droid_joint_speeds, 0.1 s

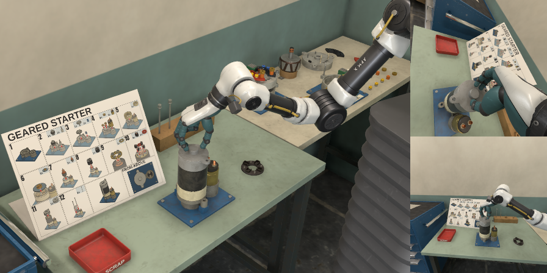R joints 22 14 97 0 -85 22, 537 -352 215, 0 0 -100, 92 -40 0, 31, tips 15 24 124, 24 70 125, 7 70 125, -10 40 62, -22 39 58. Torso joints 449. Base. Camera 1197 760 1107, -44 -71 -56, -86 50 5

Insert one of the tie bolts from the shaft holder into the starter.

[0.02, 0.01, 0.01, 0.01, -0.03, 0.00, 0.67, 0.000, 0.000, 0.000, 0.000, 0.000, 0.000, 0.000, 0.000, 0.000, 0.000, 0.000, 0.000, 0.000, 0.000, 0.000, 0.000, 0.000, 0.000, 0.00]
